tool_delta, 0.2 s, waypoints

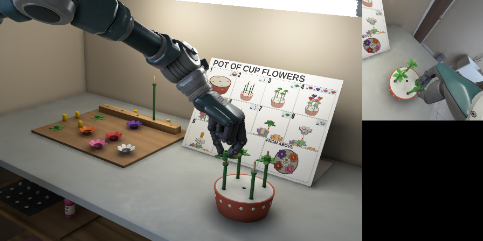R 116 386 885, 6 100 -1, 92 -6 -38, 7, tips 15 34 124, 23 55 125, 6 57 125, -11 43 56, -22 42 51. Base. Camera 543, 1 34 94, 100 -3 0

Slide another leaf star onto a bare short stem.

R500500506500500500493t501507498i499495498m500497498r500500500l501499501
